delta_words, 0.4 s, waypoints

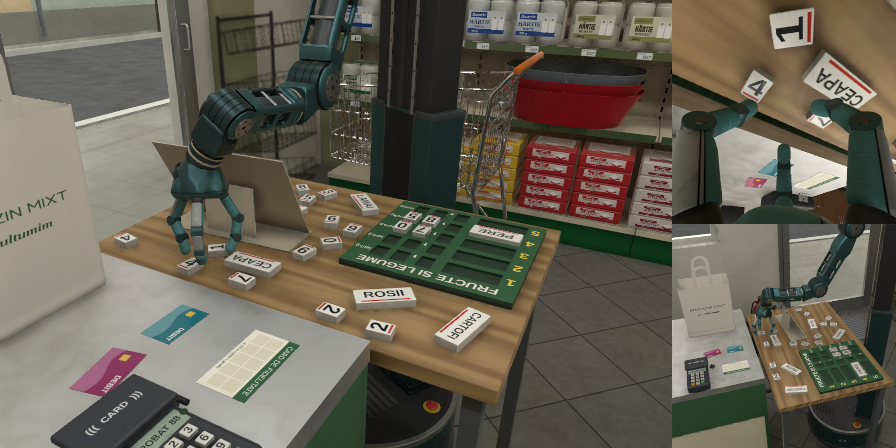R -227 442 851, 3 98 -21, 90 -12 -42, 71, tips 0 -44 153, 38 22 153, -38 22 153. Base. Camera 500, 0 42 91, 100 0 0

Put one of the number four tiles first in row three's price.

R left 34 down 10 away 28 tipaway 11 ccw 22 tipleft 4 open 1t500500501i500500500m500500500 B500500500
